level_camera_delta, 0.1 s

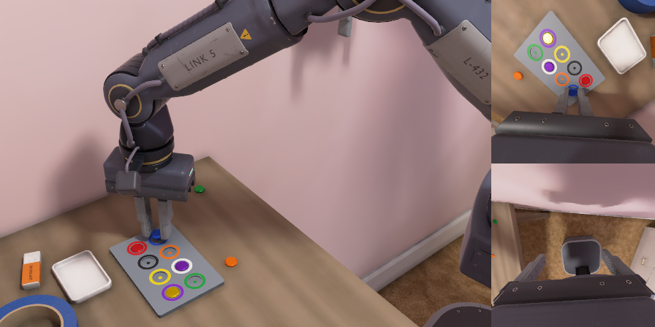R 206 310 882, 0 100 0, 69 0 72, 110. L -125 510 573, 0 100 0, -98 0 18, 17. Camera 1299, 0 57 82, 100 -1 0

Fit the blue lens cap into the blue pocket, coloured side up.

R500500500500500500500 L500503501500500500494
